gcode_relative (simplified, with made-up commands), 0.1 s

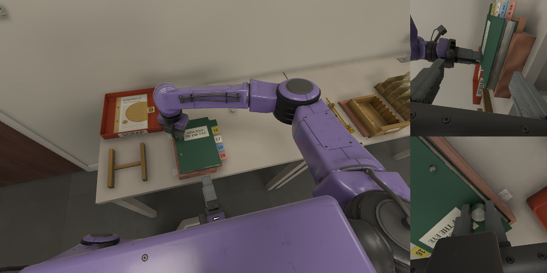R 484 16 79, 0 0 -100, 53 85 0, 21. L 261 -51 97, 100 2 -6, -6 0 -100, 94. Base. Head -12 60. Camera 115 -14 684, 48 -10 -87, -21 -98 0

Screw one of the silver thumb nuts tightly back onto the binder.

T1 G91 G1 X0.2 Y0.7 Z-0.1 A0.0 B0.0 C-12.8 S0.0
